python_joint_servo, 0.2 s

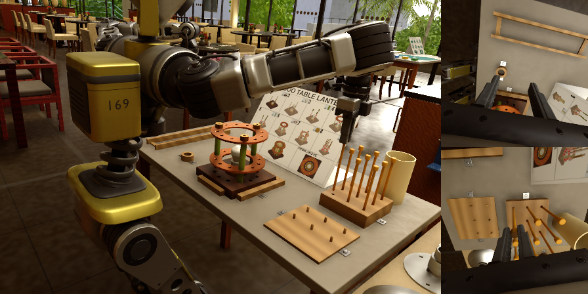R joints 116 41 -124 83 -69 77 113, 512 -263 978, 1 0 -100, 98 20 1, 12. L joints 109 75 -98 124 -80 95 -40, 346 300 1002, 1 0 -100, 100 1 1, 51. Torso joints 395. Base. Camera -325 -745 1297, 58 72 -38, 79 -61 7
right.servo_j([2.027, 0.715, -2.161, 1.453, -1.197, 1.347, 1.964])
right.gripper.move(0.012)
left.servo_j([1.907, 1.305, -1.715, 2.162, -1.401, 1.666, -0.701])
left.gripper.move(0.051)
torso.move(0.395)
base.move(0.000, 0.000, 0.000)

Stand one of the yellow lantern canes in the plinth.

right.servo_j([2.093, 0.684, -2.122, 1.466, -1.155, 1.425, 2.008])
right.gripper.move(0.000)
left.servo_j([1.907, 1.307, -1.715, 2.163, -1.401, 1.666, -0.702])
